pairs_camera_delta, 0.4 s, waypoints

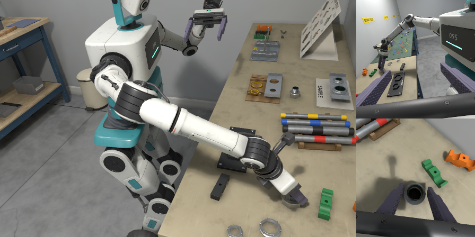R 335 211 834, 60 50 62, 37 51 -77, 61. L 98 -329 1168, -25 79 -56, -94 -6 34, 128. Base. Camera 1584, -10 -81 -58

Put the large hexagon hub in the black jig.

R: position x=+0 y=+0 z=+0 grip=-61 | L: position x=+0 y=+0 z=+0 | base forward=+0 left=+0 turn_left=+0.0
